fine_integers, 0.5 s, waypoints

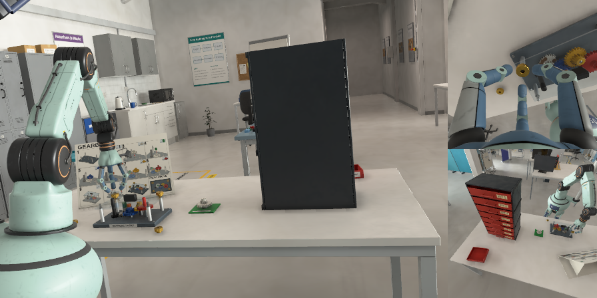R 397 350 116, 0 0 -100, -50 -87 0, 40, tips 0 -28 147, 24 14 146, -25 14 147. Base. Camera -524 -1008 472, 75 64 -16, 63 -77 -12
39739,34968,11622,30337,-8083,71,3965,0,-2766,14671,2385,1370,14637,-2459,1403,14680,0,0,0

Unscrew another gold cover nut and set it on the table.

39489,34921,9185,30243,-8064,9,3991,0,-2839,14675,2376,1362,14642,-2452,1394,14685,-9,-8,0
